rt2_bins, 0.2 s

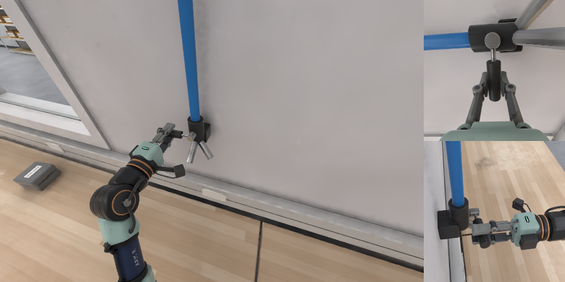R 595 263 1502, 100 -1 2, 2 2 -100, 21. Base. Camera 278 25 1821, 69 22 -69, 31 -95 0

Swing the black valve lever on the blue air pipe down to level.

0 128 128 126 118 128 128 255 128 128 128
